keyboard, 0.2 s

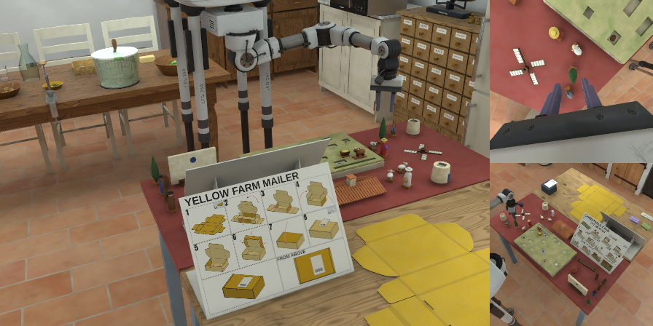R 492 690 1737, 0 100 0, -93 0 36, 38. Base. Camera 847, -2 46 89, 100 5 0

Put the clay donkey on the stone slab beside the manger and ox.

> d28 f9 w38 q10
